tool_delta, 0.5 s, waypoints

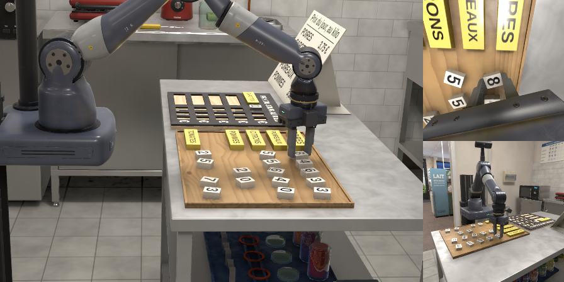R 242 565 1656, 0 100 0, 91 0 41, 36. Base. Camera 594, 1 31 95, 100 -4 0

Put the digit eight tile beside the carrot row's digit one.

R505501484500500500490 B500500500
